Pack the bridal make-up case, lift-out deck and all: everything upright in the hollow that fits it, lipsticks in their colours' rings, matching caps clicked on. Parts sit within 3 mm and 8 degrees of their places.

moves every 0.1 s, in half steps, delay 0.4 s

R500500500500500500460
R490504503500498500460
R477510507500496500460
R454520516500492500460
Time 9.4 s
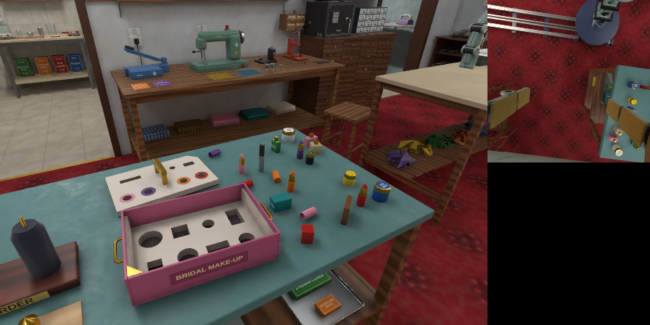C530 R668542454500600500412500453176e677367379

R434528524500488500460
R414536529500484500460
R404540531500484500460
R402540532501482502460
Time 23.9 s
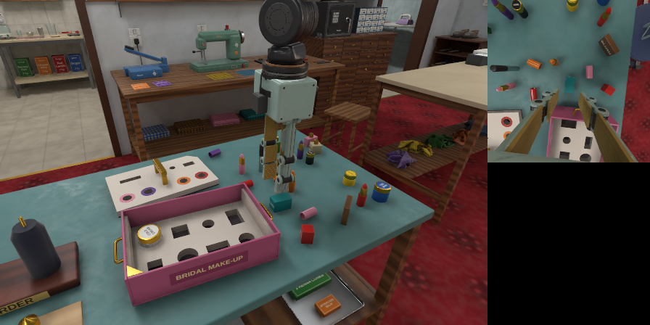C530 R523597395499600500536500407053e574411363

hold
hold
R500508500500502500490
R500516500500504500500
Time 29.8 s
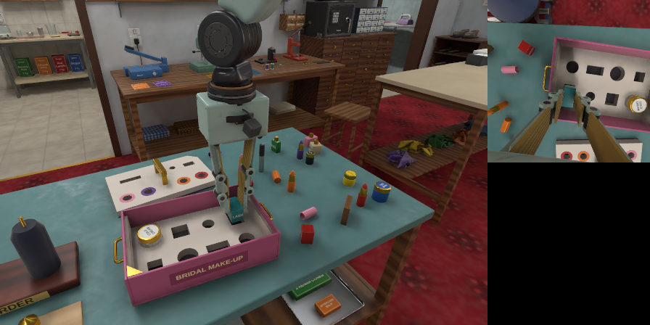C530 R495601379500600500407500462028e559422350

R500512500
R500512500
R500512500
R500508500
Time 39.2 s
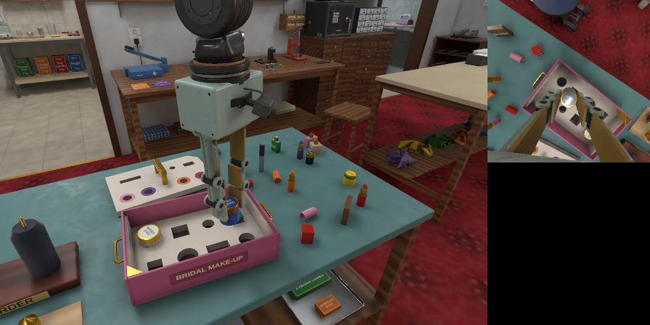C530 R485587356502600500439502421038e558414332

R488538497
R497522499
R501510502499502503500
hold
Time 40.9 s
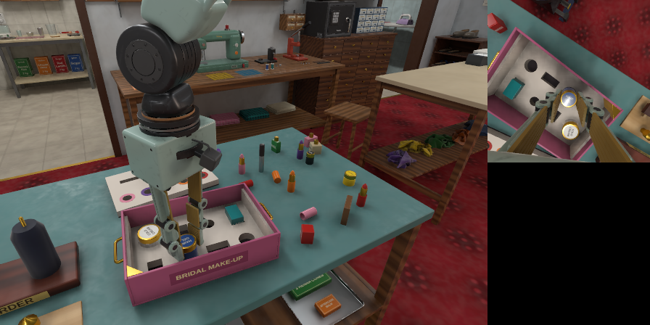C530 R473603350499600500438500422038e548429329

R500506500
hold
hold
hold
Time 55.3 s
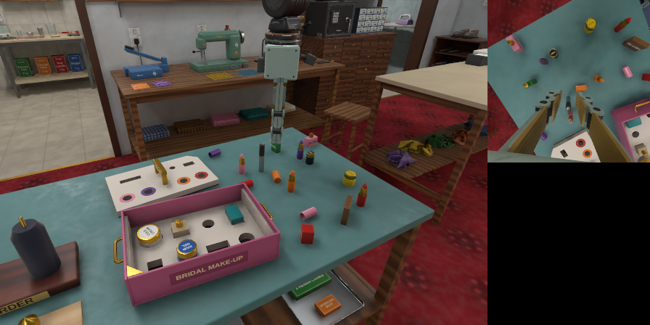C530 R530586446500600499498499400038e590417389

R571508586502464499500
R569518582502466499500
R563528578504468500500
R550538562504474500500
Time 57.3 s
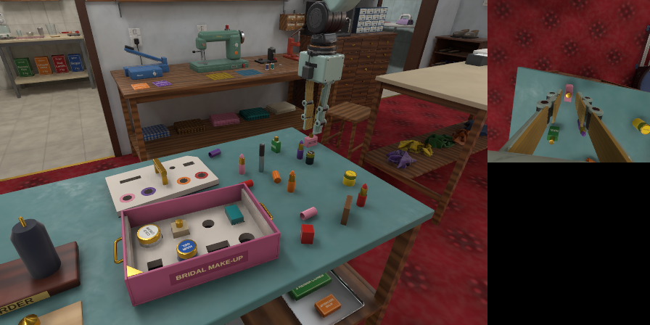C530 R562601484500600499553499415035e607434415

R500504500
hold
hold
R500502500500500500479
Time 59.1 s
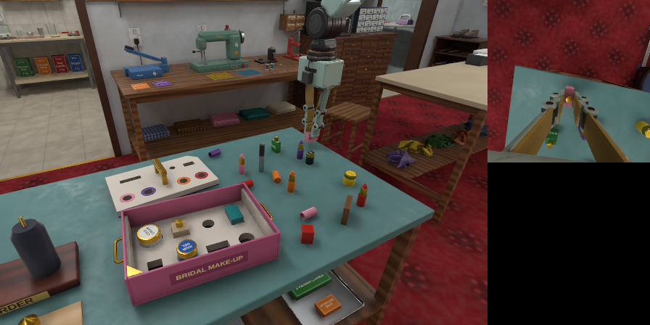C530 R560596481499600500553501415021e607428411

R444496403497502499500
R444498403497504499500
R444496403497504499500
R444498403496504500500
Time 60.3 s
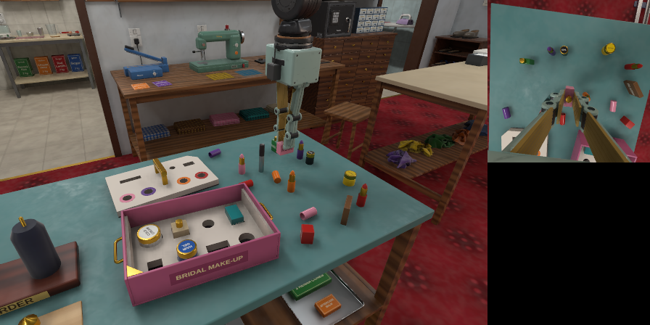C530 R527586424500600501546500411021e583410375

R445496405
R445498405496504502500
R444498403
R444498403498504501500
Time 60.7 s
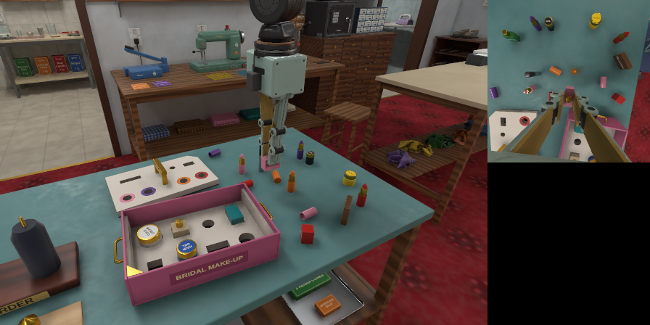C530 R513586401501600501543501410021e575409361

R444500403498504501500
R445504405
R449520409498502501500
R456538419496504502500
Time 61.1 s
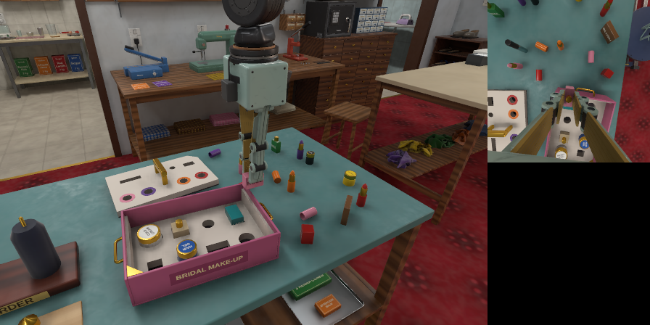C530 R503586382501600500541500409021e568409348

R468554444
R481558469
R494546487
R498530496
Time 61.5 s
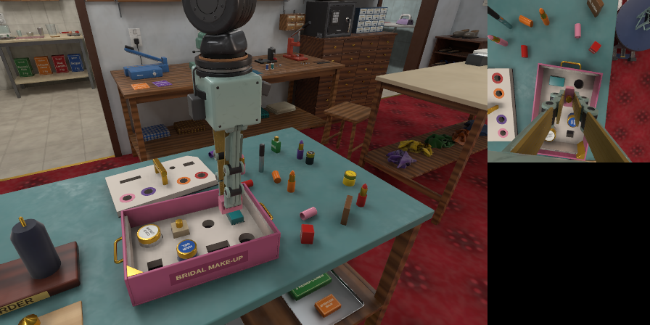C530 R490589360502600501538500407021e559413336

R501514502
R501506502
hold
hold
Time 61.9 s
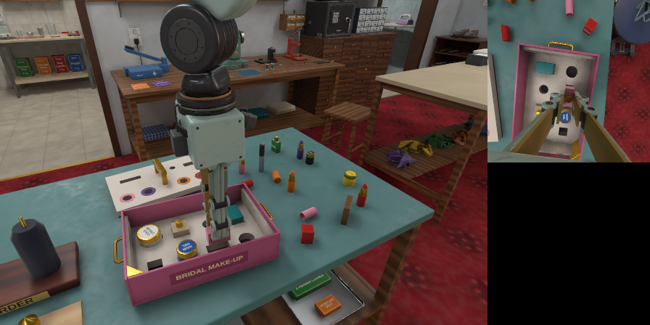C530 R487599356501600499538499407021e554420334

hold
R500504500
R499510498502502499500
R499512498
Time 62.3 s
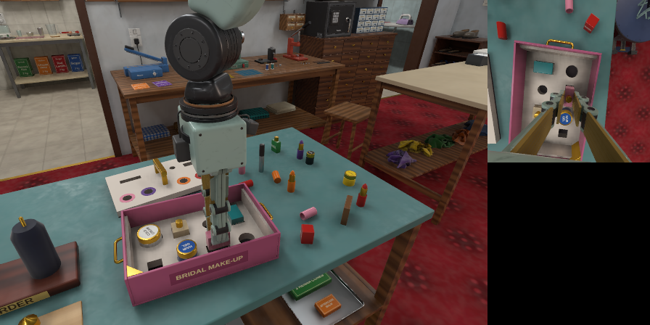C530 R488600356500600499537499407021e554420335

R500510500
R500510500
R500512500
R500512500
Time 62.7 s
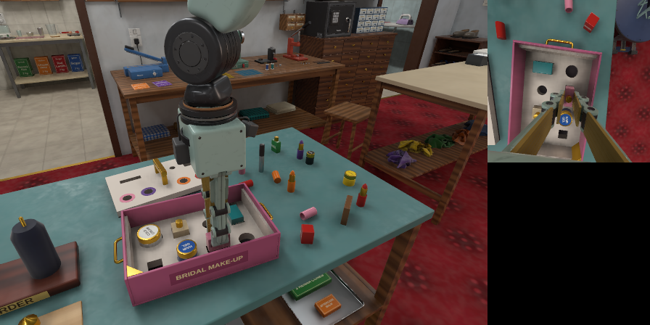C530 R487602356501600500537500407021e553422334

R500510500
R500510500
R500512500
R500510500
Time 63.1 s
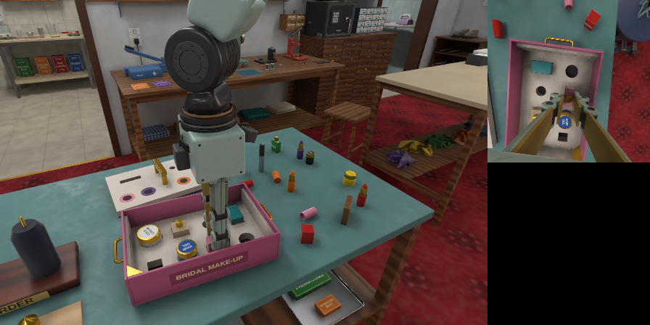C530 R487604356501600500537500407021e552424335

R500504500
hold
hold
R500500500500500500510
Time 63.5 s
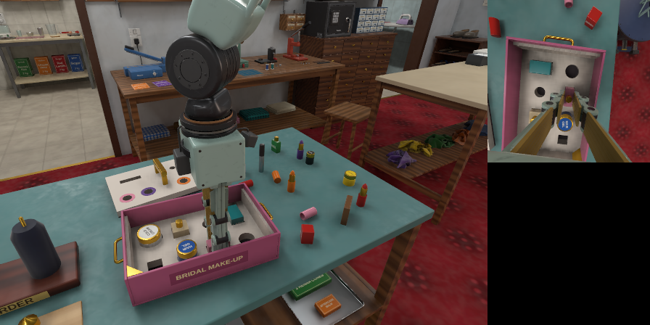C530 R487607356501600500537500407021e551425335

R500500500500500500509
hold
hold
hold
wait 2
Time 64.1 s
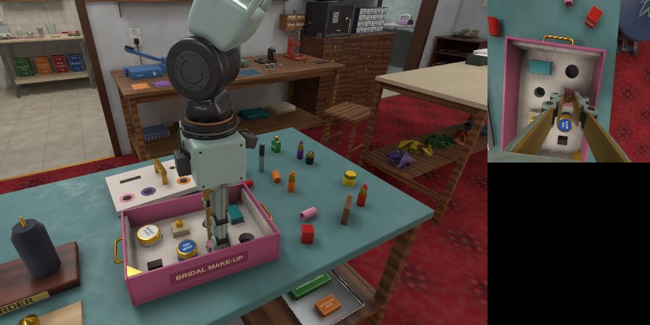C530 R487607356500600500537500407026e551425335

hold
R500484500
R500468500
R503450501
R510444506
R532448524500502500500
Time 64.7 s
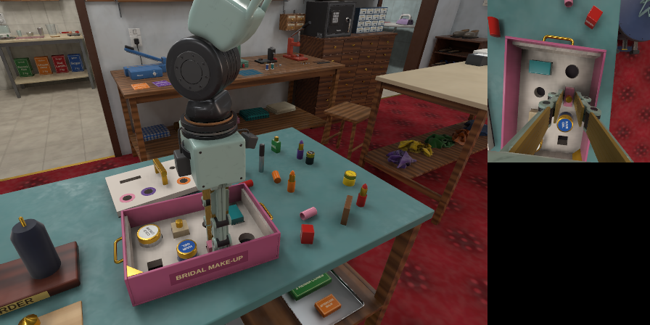C530 R487606356500600500537500407030e552424335

R557462543
R575478557499504498500
R584488562499504498500
R588496566499504498500
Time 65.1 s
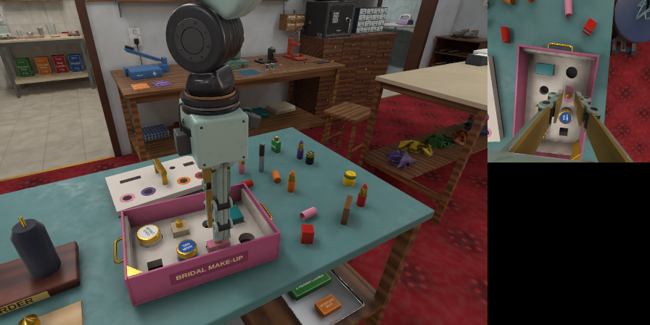C530 R492593359499600501536501407030e558415335

R589498568499504498500
R588500566501504497500
R588502566501506497500
R585502565
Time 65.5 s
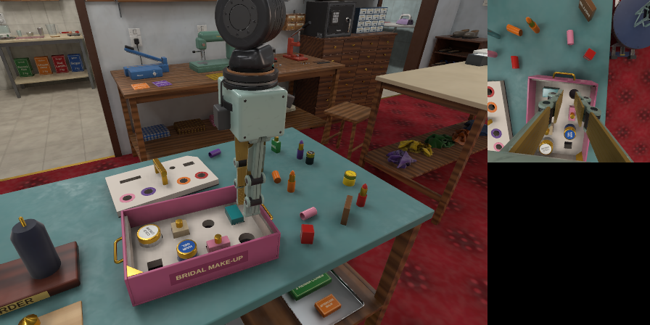C530 R510591373499600500533500406030e567407345

R588502566500504496500
R588504566500504496500
R587504564501504497500
R587502564503504496500
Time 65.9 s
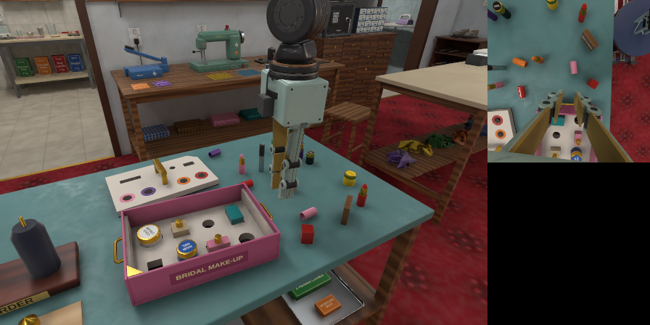C530 R527591385498600500531500405030e577403357

R588502566503504496500
R586506567501504497500
R588508566501506497500
R584512563
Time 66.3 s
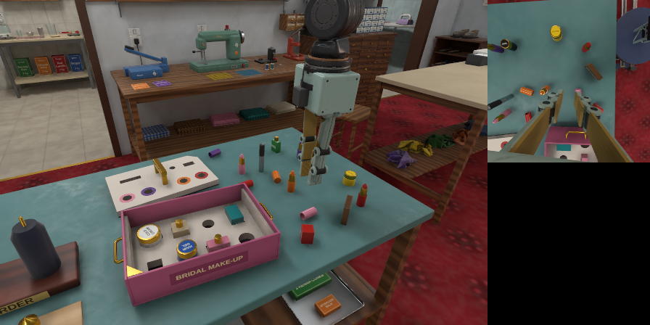C530 R549592401499600500528500404030e587401369

R580516559503504496500
R567522550
R551526540
R529526524501502497500
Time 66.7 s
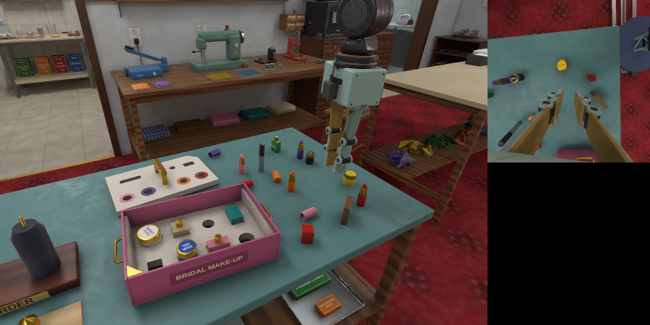C530 R567594415499600499524499403030e599401381

R514524511
R504514505
hold
hold
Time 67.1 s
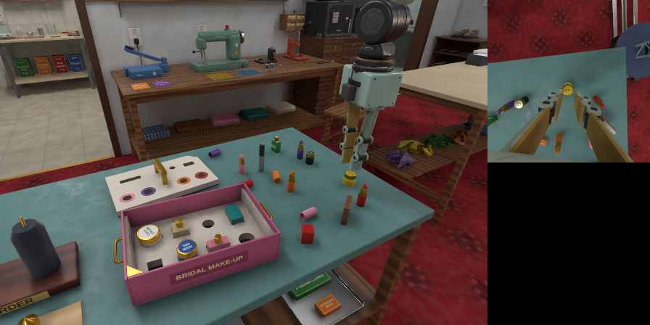C530 R577599422499600499523499403030e605404390

hold
R500502500502500499516
R500502500
R499508498
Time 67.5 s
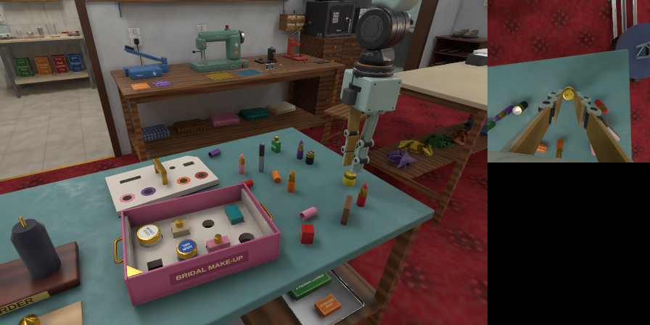C530 R577600422500600499522499403030e604405391

R500516500
R500524500
R500530500
R500526500
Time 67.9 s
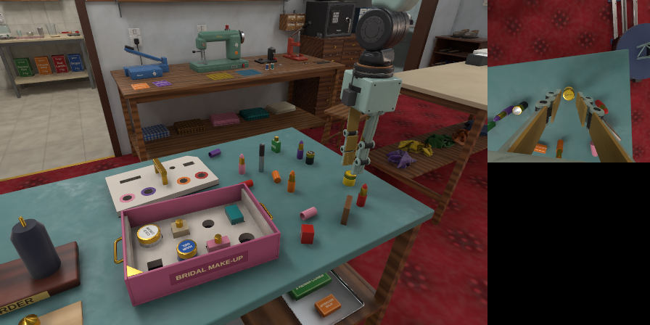C530 R577601422500600500522500403046e603406391

R500516500
R500508500
hold
hold
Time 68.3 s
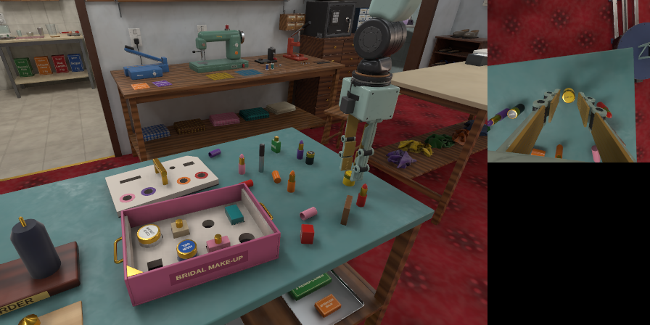C530 R577607422500600500522500403046e601410393

hold
R500500500500500500479
hold
hold
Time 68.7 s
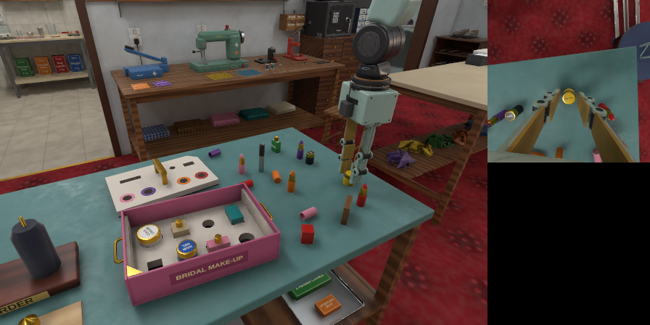C530 R577608422500600500522500403046e601411394

hold
hold
hold
R500496500
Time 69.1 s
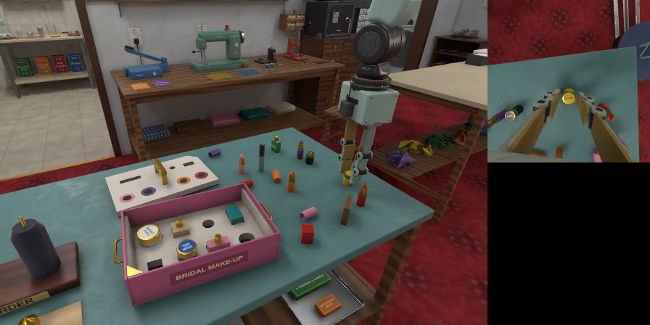C530 R577608422500600500522500403032e601411394

R500484500500500500492
R496470495
R478456482500498500500
R456448466
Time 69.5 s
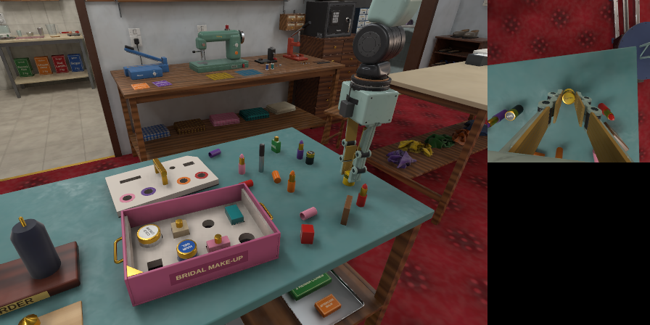C530 R577607422500600500522500403031e601411394

R437454448499496498500
R424466439
R419476435497494499500
R418478433498494501500
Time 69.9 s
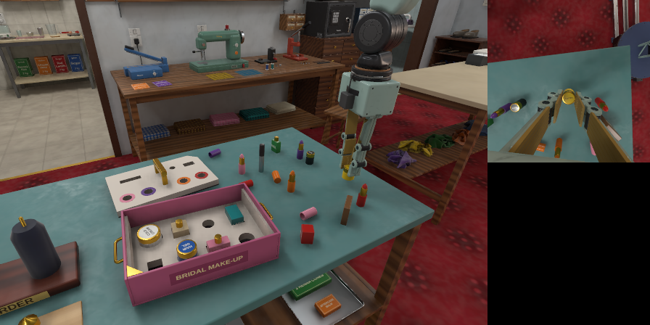C530 R571598417500600501523501403031e601404387

R418480433499494503500
R417480431
R418480433496496502500
R418480433496494502500
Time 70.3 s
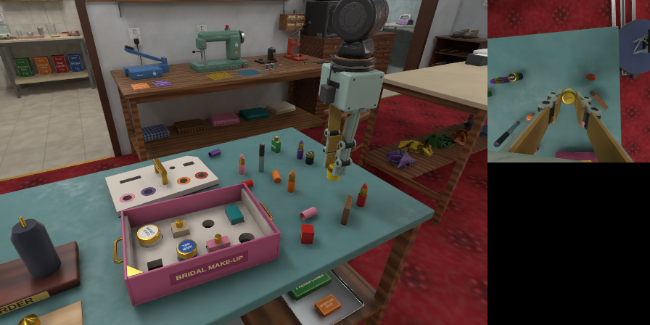C530 R556593405502600501527501404031e591400373

R418482433496494502500
R417482431497494504500
R418482433
R418482433499496503500
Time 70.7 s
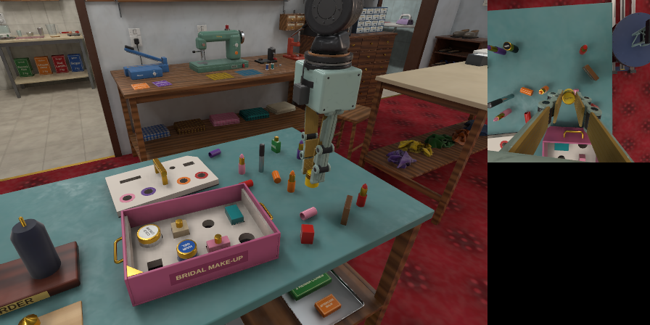C530 R535588389502600501531501405031e583399359

R418490433499494503500
R418502433496494502500
R430528443496496502500
R445552456497496504500
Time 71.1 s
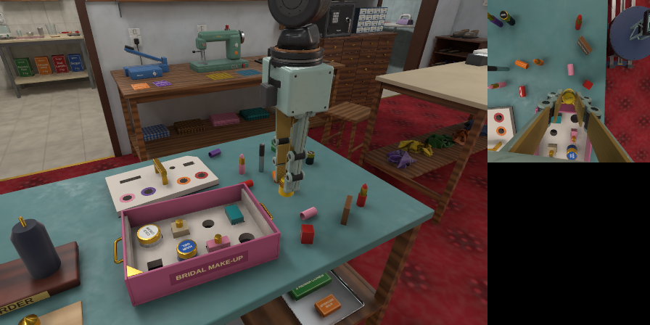C530 R520584376501600501533501406031e575400347

R466566472
R482562486
R494546496500500504500
R500532500
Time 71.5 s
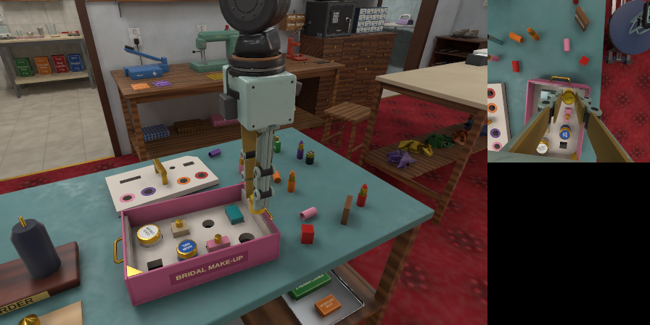C530 R505589363502600500537500407031e565407339

R503514501
hold
hold
hold
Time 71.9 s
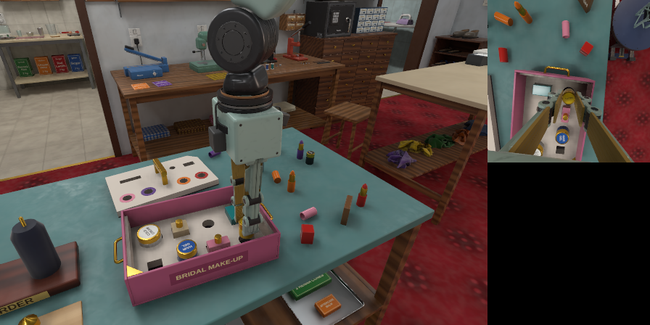C530 R502600361501600500537500407031e560415339

hold
R500504500
R500510500498500501500
R500512500
R500512500
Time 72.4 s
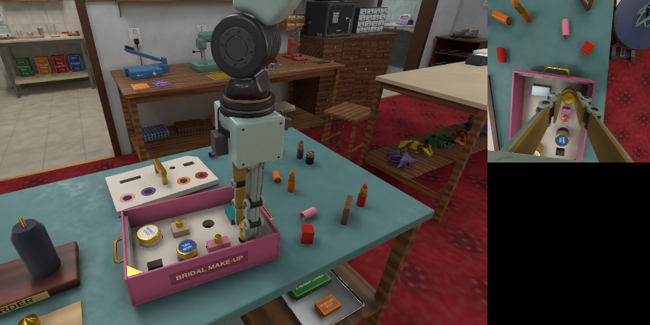C530 R502600361500600500537500407031e560415340

R500510500501500502500
R500512500
R500510500
R500510500
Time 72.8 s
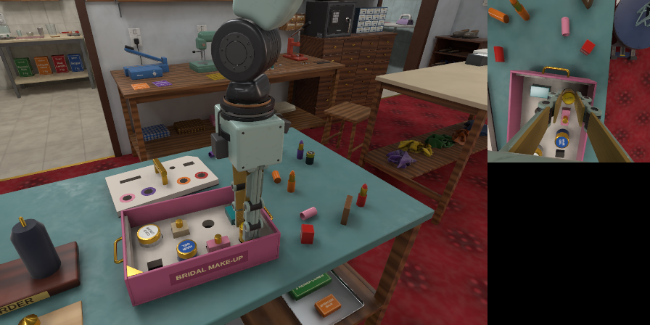C530 R502603361500600500537500407031e559416340

R500510500
R500512500
R500510500
hold
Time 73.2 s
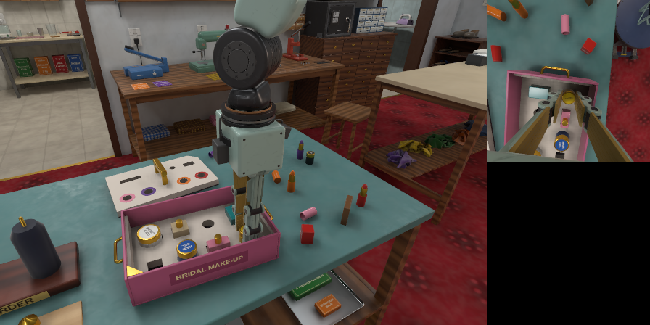C530 R502605361500600500537500407031e558418341

hold
R500502500500500500510
hold
hold
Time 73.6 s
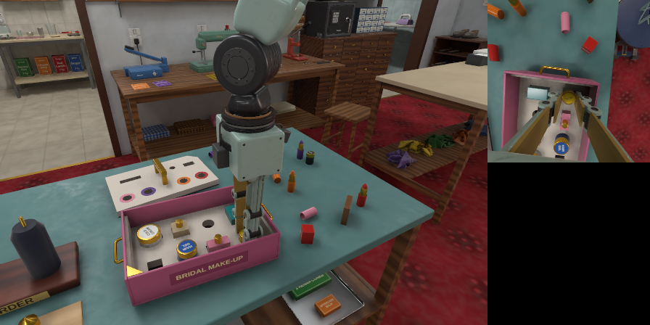C530 R502606361499600500537500407031e557419341

hold
hold
hold
R500484500
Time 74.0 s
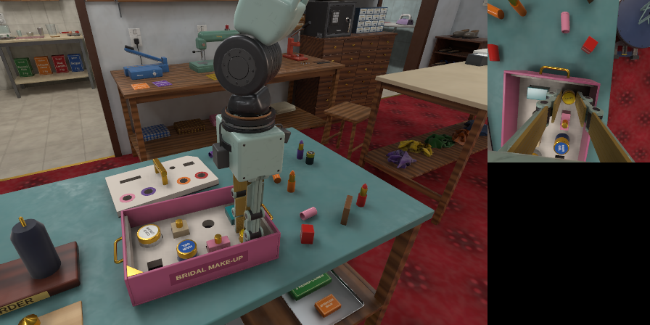C530 R502607361499600500537500407042e557419341

R500466500
R503444501
R507430501500504500500
R530436503499512498500
R555454509499522498500
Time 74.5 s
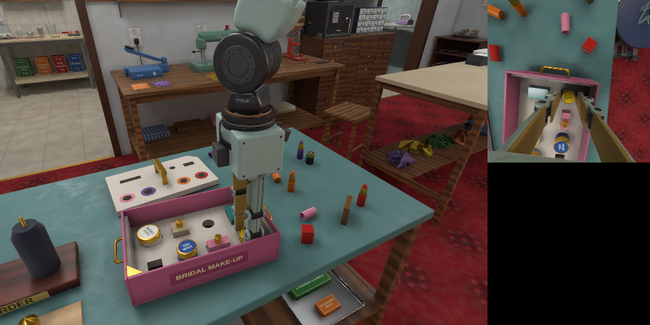C530 R503602361499600500537500407042e559417340

R576482514499530498500
R591500513499534498500
R594516514499536498500
R589526514498536496500
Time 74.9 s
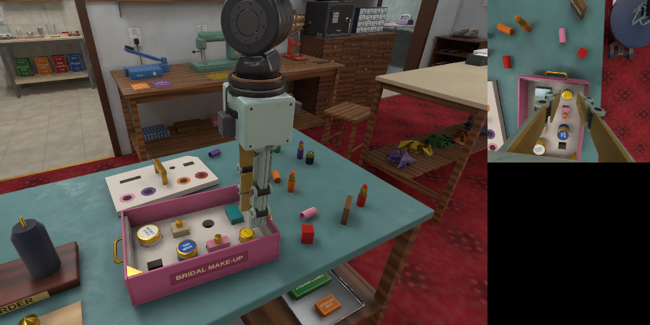C530 R509591362499600500529501404042e567405339

R572534511500528496500
R553538508500520496500
R529534504500512496500
R512526503
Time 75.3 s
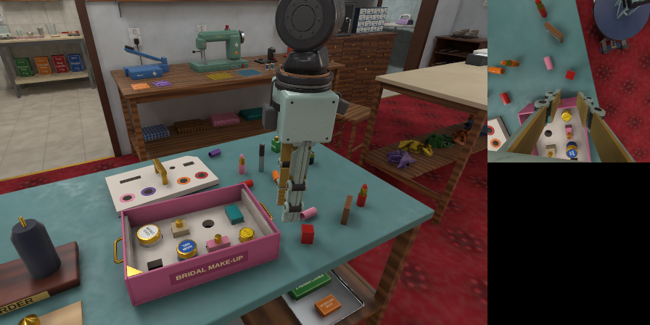C530 R530594366498600500500500400042e573401345

R504514498
hold
R500500500500500500500
R500500500
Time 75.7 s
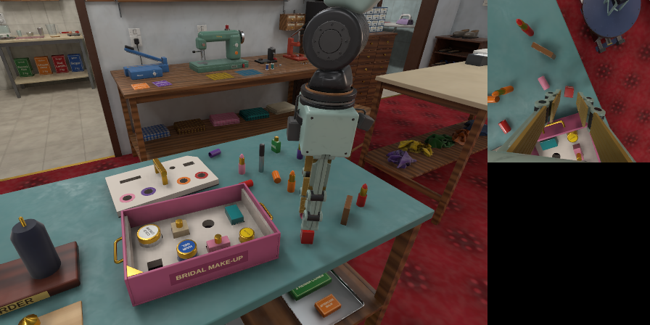C530 R536601366500600500493500400042e572404349

hold
R500500500500500500497
R500508500
R500518500
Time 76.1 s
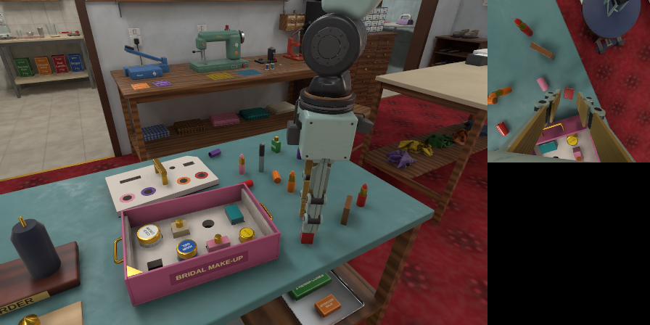C530 R536601366500600500493500400042e571405349

R500526500
R500530500
R500526500
R500516500
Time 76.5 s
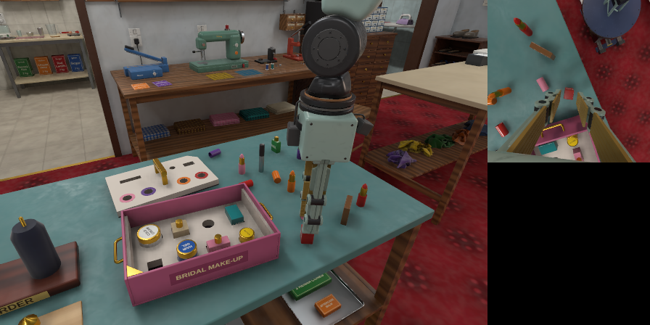C530 R536602366500600500493500400039e570406349

R500506500
hold
hold
hold
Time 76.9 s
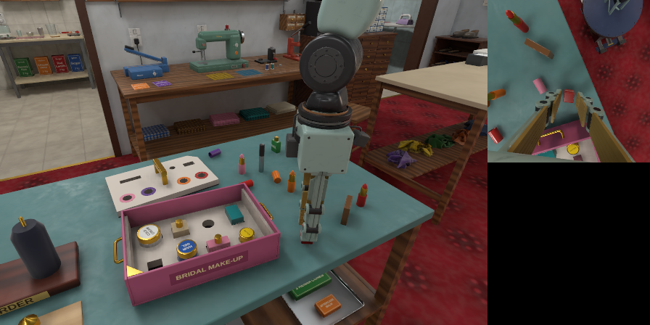C530 R536608366500600500493500400039e568410351

R500500500500500500479
hold
hold
hold
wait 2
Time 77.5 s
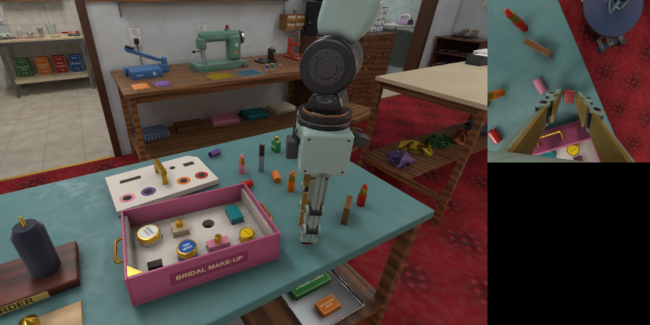C530 R536608366500600500493500400032e568411351

R500492500500500500492
R500478500
R497454499
R490430498500498500500
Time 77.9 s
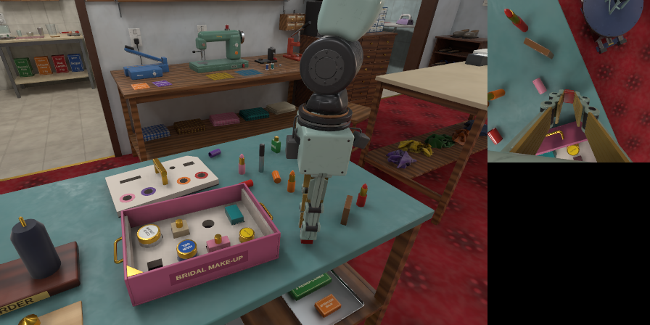C530 R536608366500600500493500400024e568411351

R474416493499496498500
R453418485499492498500
R430438479499488498500
R410466475499486498500
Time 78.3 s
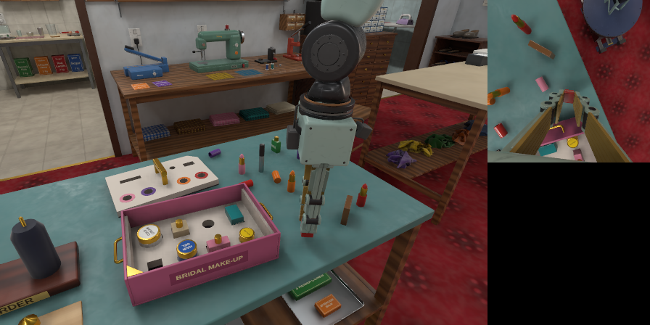C530 R534596366499600500494500400024e572403348

R397490472500484500500
R396504469500482500500
R396510469499482503500
R396512469500482504500
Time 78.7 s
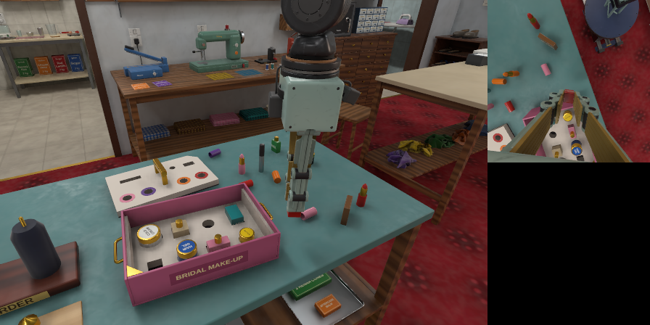C530 R521585362500600500501500400024e574397340

R398512470500482504500
R397510470501484506500
R397512470500484504500
R397512470498482505500
